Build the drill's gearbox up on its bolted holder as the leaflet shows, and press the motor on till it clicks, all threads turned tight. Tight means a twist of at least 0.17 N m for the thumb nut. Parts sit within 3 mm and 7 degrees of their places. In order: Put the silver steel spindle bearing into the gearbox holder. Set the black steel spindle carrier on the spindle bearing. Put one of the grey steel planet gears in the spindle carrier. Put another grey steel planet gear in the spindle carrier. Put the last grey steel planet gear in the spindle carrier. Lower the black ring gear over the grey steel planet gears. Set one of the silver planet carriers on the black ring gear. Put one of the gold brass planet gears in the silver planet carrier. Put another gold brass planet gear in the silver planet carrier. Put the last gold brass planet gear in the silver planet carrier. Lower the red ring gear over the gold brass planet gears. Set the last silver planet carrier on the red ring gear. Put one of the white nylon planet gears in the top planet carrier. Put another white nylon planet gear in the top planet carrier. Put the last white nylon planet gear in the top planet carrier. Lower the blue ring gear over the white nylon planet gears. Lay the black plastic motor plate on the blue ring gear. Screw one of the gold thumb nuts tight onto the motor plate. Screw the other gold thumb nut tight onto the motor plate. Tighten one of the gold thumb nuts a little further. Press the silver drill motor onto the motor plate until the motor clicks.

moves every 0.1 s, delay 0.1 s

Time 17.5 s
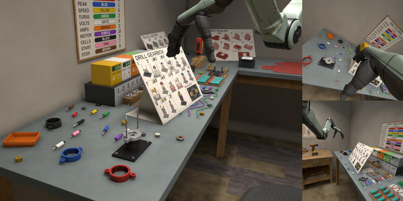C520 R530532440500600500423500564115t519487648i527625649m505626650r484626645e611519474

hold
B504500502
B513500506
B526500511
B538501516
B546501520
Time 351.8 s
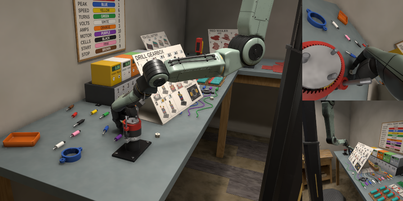C520 R480606468509598519409500541007t519538649i521576650m508552590r486548580e584534477

Rt500505500i500495500
Rt500503500i500496500
Rt501504498i501495498m500500498r500500499
Rm500500496r500500496
Rt500507498i501493498
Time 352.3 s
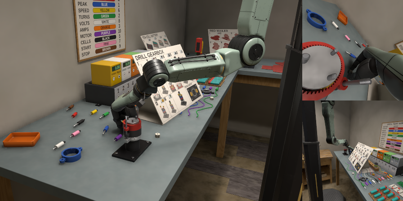C520 R480606468508598519409500541002t519541649i521574651m508552590r486548580e584534477

R500500500m500500496r500500496
R500496500m500500497r500501497
R500491500
R499489500
R498488498m500500498r500500499
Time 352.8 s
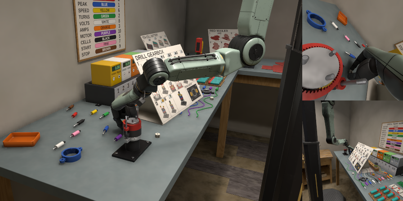C520 R480604468509598519409500541002t519542649i521573651m508552584r486549574e584534478

R495483493
R492477487
R488471480
R488468473
R492466468
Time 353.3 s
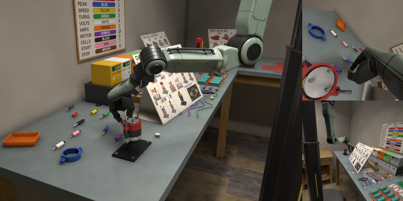C520 R476591461508598519409500542002t519542649i521573651m508553582r486549573e579533474

R498466466
R506469467
R512474470
R514481476
R514489482
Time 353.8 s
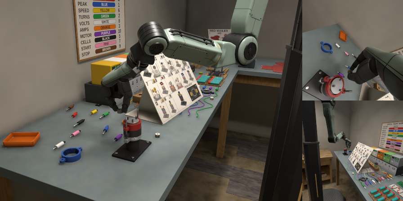C520 R477575445508598520409499541002t519542649i521573651m508553582r486549573e575532469

R513497487
R510502491
R505502496
hold
R500500500
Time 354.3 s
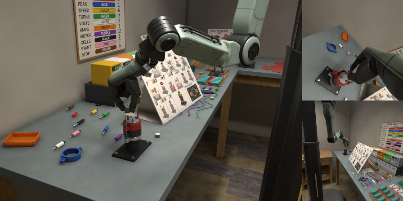C520 R483573438508598520409500541002t519542649i521573651m508553582r486549573e576532468

hold
R500502500
R500507499499500500500
R500511499
R500510500
R500507500
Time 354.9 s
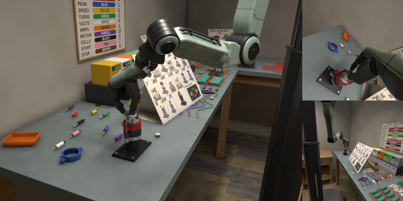C520 R483577438509598519409500542002t519542649i521573651m508553582r486549573e576533469

R501506501
R501505501
hold
hold
R500500501t502506499i501494499
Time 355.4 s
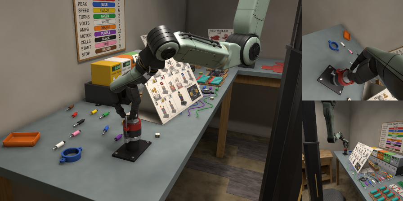C520 R484579438509598519409500542002t519542649i521573651m508553582r486549573e577533469

Rt501502499i501497499
Rt499500500i500500499
Rt499499500i500501500
hold
Rt500499500i499501500
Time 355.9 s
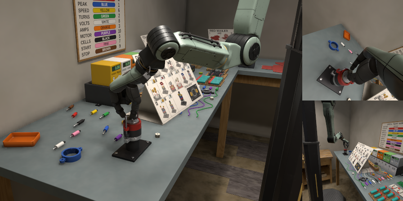C520 R484579438509598519409500542004t519540649i521575651m508553582r486549573e577533469

Rt500498500i499502500
Rt500495500i499504500
Rm500500501r500500501
Ri500501500m500500503r500499503
Ri500499499r500499505
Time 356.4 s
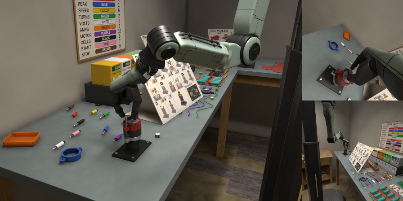C520 R484579438509598519409500542009t519537649i520578651m508553582r486549573e577533469

Rm500500503
Rt501500499m499500503r500500503
R500495500i500499500
R501488500m500500503r500500501
R503482502500502500500
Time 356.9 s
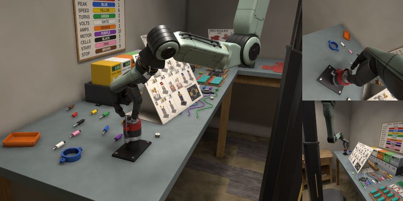C520 R484577438509598518409500541009t519536648i521577650m508552587r486548579e577533469

R506479506499504501500m500500502
R511482511497507501500
R517489516496510502500
R522498520496513502500
R525507523496515503500
